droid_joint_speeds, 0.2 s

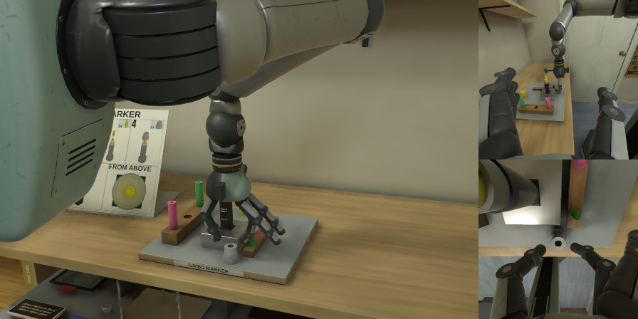R joints 99 37 -122 110 -63 -2 -105, 470 -194 77, -1 0 -100, -7 -100 0, 39, tips 0 -29 145, 23 102 129, 0 27 146, -23 103 129. L joints 30 53 -22 98 -66 48 119, 493 150 310, -6 -100 -7, -99 7 -13, 126, tips 0 76 145, 23 -74 147, 0 -74 147, -23 -74 147. Torso joints 824. Camera -404 -415 519, 93 21 -29, 21 -98 -3

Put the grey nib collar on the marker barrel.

[-0.15, -0.05, -0.05, -0.12, 0.10, -0.10, -0.07, 0.69, 0.000, 0.000, 0.000, 0.000, 0.000, 0.000, 0.000, 0.000, 0.000, 0.000, 0.000, 0.000, -0.01, 0.00, 0.00, 0.00, 0.00, 0.00, 0.00, 0.00, 0.000, 0.000, 0.000, 0.000, 0.000, 0.000, 0.000, 0.000, 0.000, 0.000, 0.000, 0.000, 0.000]
